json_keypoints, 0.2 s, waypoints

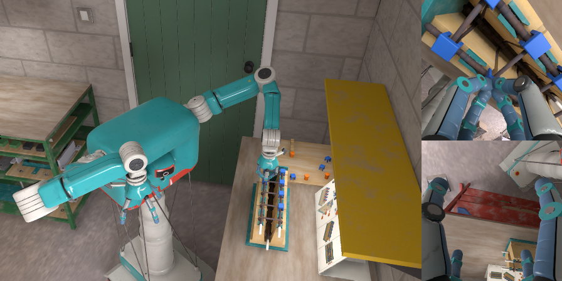R 321 -267 369, 0 1 -100, 0 100 1, 126, tips 0 -73 123, 72 0 123, 0 72 123, -72 0 123. L 407 309 156, 2 -1 -100, 84 54 1, 0, tips 0 7 121, 6 0 120, 0 -7 120, -6 0 120. Base. Camera 1027 -716 1287, -53 58 -62, 73 69 1
{"right": {"points": [321.5, -268.5, 488.5, 321.1, -340.3, 367.8, 321.0, -194.2, 369.3], "thumb": [0.0, -72.6, 123.2], "index": [72.4, 0.0, 123.3], "middle": [0.0, 72.4, 123.3], "ring": [-72.4, 0.0, 123.3]}, "left": {"points": [404.9, 309.8, 275.6, 415.7, 314.5, 155.8, 398.5, 303.5, 155.5], "thumb": [0.0, 7.1, 120.8], "index": [5.5, 0.0, 119.8], "middle": [0.0, -6.7, 119.9], "ring": [-5.8, 0.0, 119.8]}, "base": [0.0, 0.0, 0.000]}

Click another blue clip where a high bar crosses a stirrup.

{"right": {"points": [322.5, -267.7, 488.7, 322.0, -339.6, 368.0, 321.9, -193.5, 369.4], "ring": [-72.3, 0.0, 123.3]}, "left": {"points": [405.6, 309.8, 273.4, 414.0, 314.7, 153.3, 397.2, 303.9, 153.4], "thumb": [0.0, 2.1, 117.8], "index": [-2.5, 0.0, 115.8], "middle": [0.0, 1.3, 115.9], "ring": [1.2, 0.0, 115.7]}, "base": [0.0, 0.0, -0.001]}
